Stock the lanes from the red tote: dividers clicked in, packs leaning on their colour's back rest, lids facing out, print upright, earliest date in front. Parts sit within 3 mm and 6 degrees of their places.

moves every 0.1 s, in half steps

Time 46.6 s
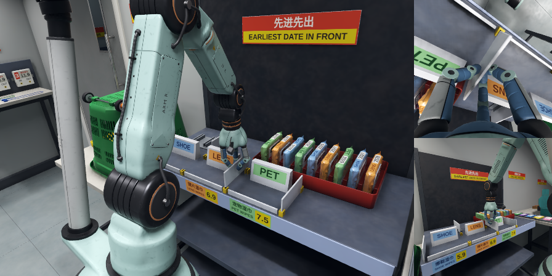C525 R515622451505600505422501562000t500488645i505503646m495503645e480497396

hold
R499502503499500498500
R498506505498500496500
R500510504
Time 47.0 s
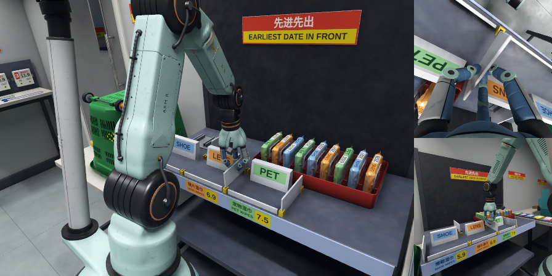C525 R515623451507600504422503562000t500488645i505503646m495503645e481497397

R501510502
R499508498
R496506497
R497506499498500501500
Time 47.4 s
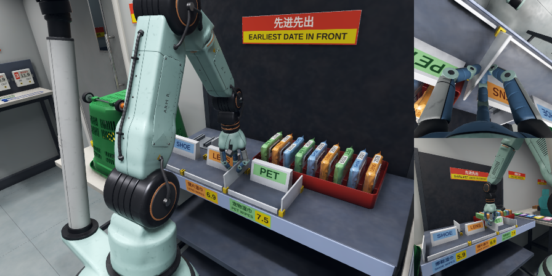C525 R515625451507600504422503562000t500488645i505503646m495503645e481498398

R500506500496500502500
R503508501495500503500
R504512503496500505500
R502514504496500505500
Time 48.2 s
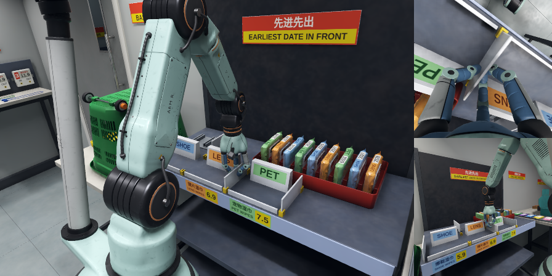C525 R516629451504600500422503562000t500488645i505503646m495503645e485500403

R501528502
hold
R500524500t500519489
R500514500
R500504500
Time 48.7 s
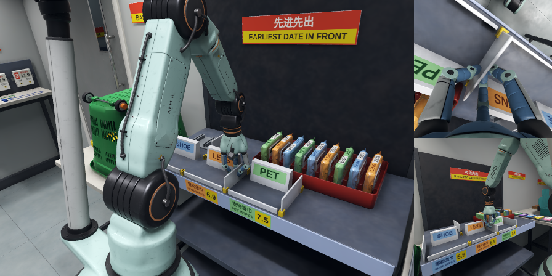C525 R516629451504600500422503562000t500488644i505503646m495503645e485500403

R500500500
R501498502
R501498502
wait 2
R500500500t500510495i485491490m514492491
Rt500500499i499500500m501500500
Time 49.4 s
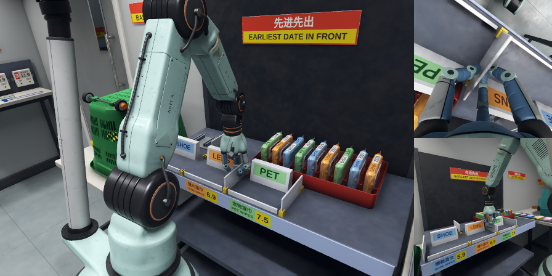C525 R515629451504600500422503562001t500488645i505503647m495503646e484500403

R500488500t500498500i502501500m498501500
R500468500t500496500i503502500m497502500
R500438500t500493500i509505499m492504499
R500416500t500492501i509505499m492504500
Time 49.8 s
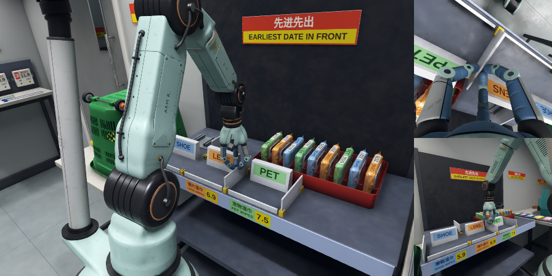C525 R516619452504600500422503562012t500482645i510507647m490506646e482498398

R499418507t500496502m492504501
R496436518t500499501i506503500m494503501
R493460550
R490478581499500503500
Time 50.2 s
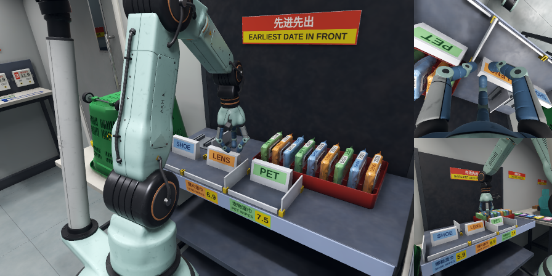C525 R515607459504600499422503562025t500479646i517510646m483510647e478496394

R486492603
R484498616501498502500
R483500619
R482500617
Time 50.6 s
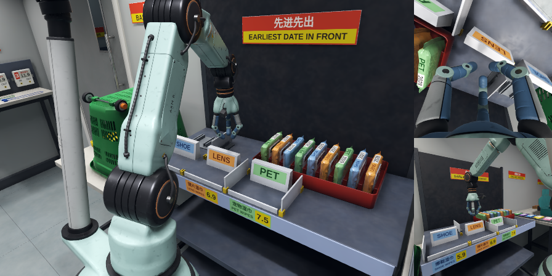C525 R511606484503600499421503561025t500479646i518511646m482510647e482503409

R482502617
R482502617504500503500
R485504613
R486506603501498502500
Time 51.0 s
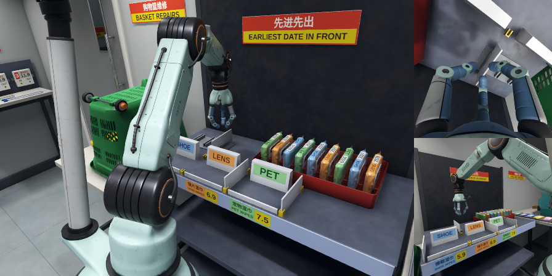C525 R508607509502600499421502561025t500479646i518511646m482510647e484515427

R490516574
R495526544503500501500
R497534520
R499538507
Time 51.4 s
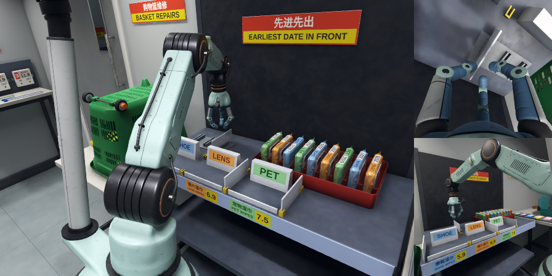C525 R506613518501600500421501561025t500479646i518511646m482510647e485525437

R500530500
R502518499
R502510499
hold
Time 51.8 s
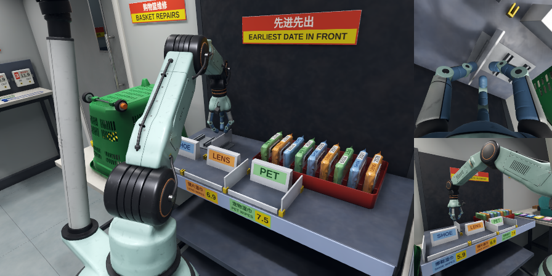C525 R507617518501600500421501561025t500479646i518511646m482510647e485526438

R500502500
hold
hold
R501510497
R504520495t500504500i496498500m503498500
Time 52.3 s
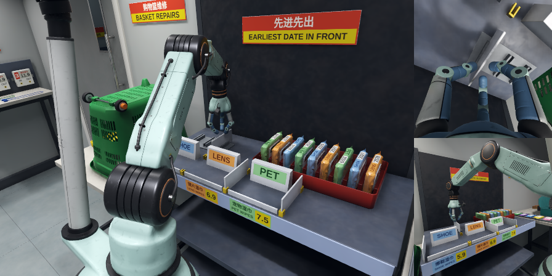C525 R507618517501600500421501561025t500479646i518511646m482510647e485526438

R504532495t500505498i494496497m507496497
R501540497t500503500i497498500m503498500
R500538500t500505498i493495497m508495496
R500528500t500511495i486492492m514492492
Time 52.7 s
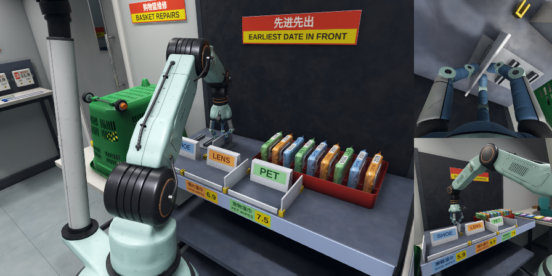C525 R507626517501600500421501561012t500485645i512507645m489506645e486528439

R500518500t500502501i498499501m502499501
R500510500t500495502i501501503
R500508500i503501504m497501504
Rt500496501i499499502m501499502
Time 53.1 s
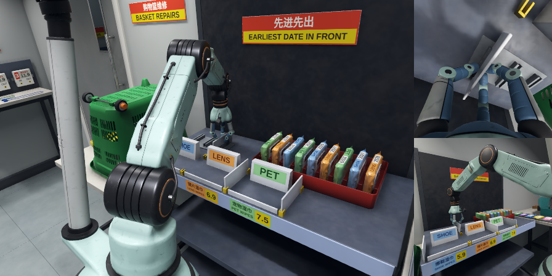C525 R507628517501600500421501561012t500482646i510507646m490507646e486529440

Ri497498501m503498501
Ri496497500m504497500
Ri495496499m505496499
Rm504497499
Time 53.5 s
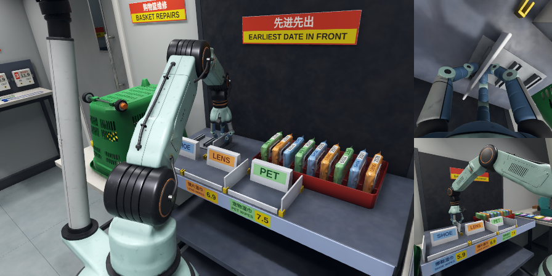C525 R507628517501600500421501561008t500482646i508505647m493505647e486529440

R502500499t500510496i487492492m513492492
Rt500519491i478487483m522487483
Rt500523487i472484475m528484475
Ri473485477m527485477
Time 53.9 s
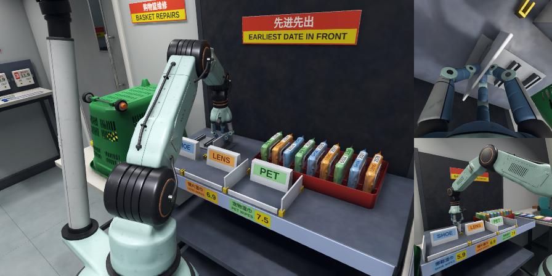C525 R507628517501600500421500561000t500487645i505503646m495503646e486529440

Rt500519489
hold
R500490500
R500476500
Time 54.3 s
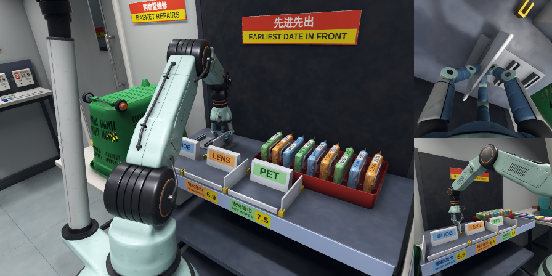C525 R507627517501600500421501561000t500487644i505503646m495502646e486529440

R500448500
R500416500
R491404491
R477412474502500499500
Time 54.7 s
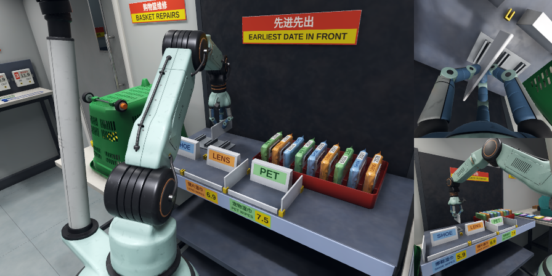C525 R507612516501600501421500561000t500487644i505503646m495502646e484523435

R458434452501500497500
R437464427501502497500
R424484412503502496500
R418494406503500496500
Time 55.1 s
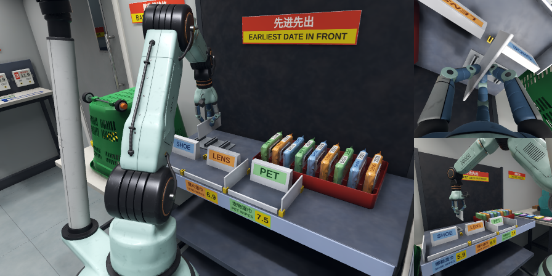C525 R492602499504600503421501562000t500487644i505503646m495502646e478508420

R421506411503500496500
R427520417501502497500
R442542436502502499500
R465566462500500500500
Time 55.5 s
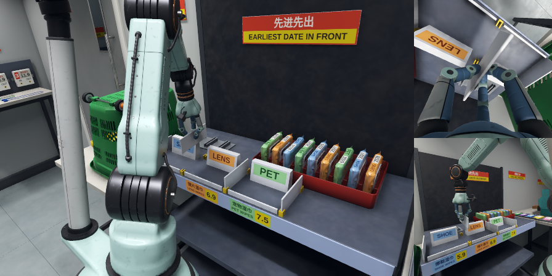C525 R478608484506600506422501562000t500487644i505502646m495502646e473499406

R487574484
R495566496
R499548498
R500528500
